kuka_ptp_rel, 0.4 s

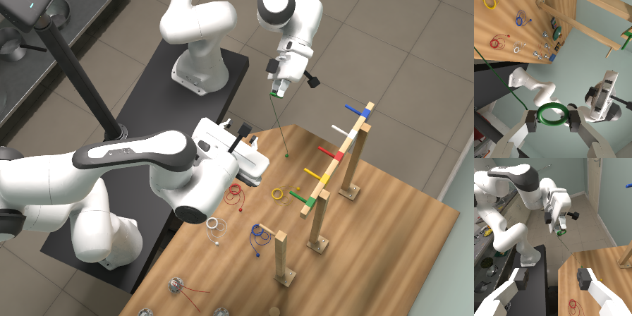R joints 35 -34 -7 138 72 57 -75, 406 -43 1288, 0 94 -33, 94 -11 -33, 61. L joints 54 -45 -40 153 50 51 -165, 421 164 1164, 0 -93 -37, 47 -33 82, 38. Camera 710 -537 2485, -22 33 -92, 91 40 -7

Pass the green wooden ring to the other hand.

R: PTP_REL {A1 5.76, A2 4.67, A3 -1.69, A4 1.43, A5 18.96, A6 -2.04, A7 -26.33}
L: PTP_REL {A1 5.72, A2 -5.54, A3 -3.65, A4 -1.06, A5 5.48, A6 -1.35, A7 -13.69}
L: GRIP(28.4)
